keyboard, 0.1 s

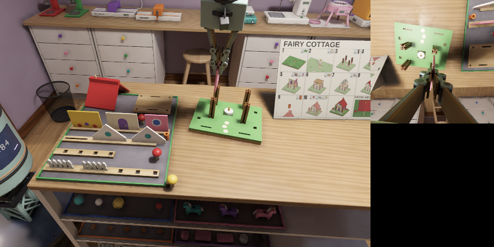R 121 364 717, 6 97 22, -97 0 25, 4. Camera 578, 1 66 75, 100 -2 0

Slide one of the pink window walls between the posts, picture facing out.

> f5 s1 i1 e1 x3
